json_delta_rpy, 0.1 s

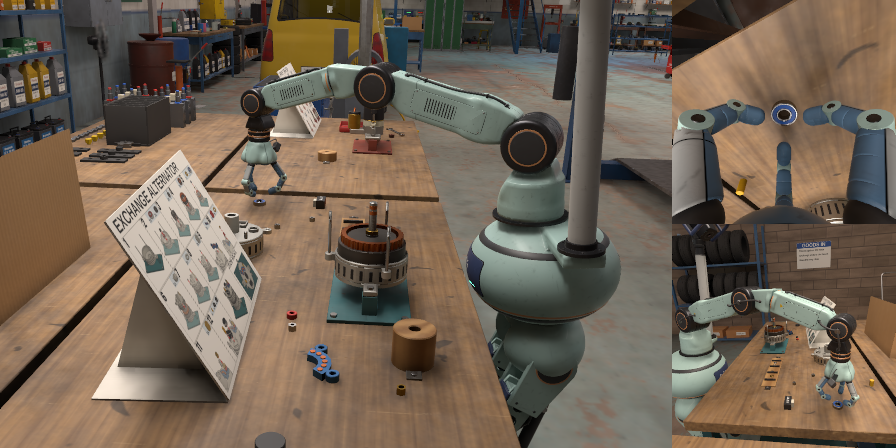R 635 -279 30, 0 0 -100, -60 80 0, 47, tips 0 -31 133, 27 16 132, -27 16 132. Base. Camera 358 1418 536, 4 -95 -32, -100 -5 3

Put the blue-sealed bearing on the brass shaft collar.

{"arm": {"position": {"x": 0.0, "y": 0.0, "z": -4.3}}}
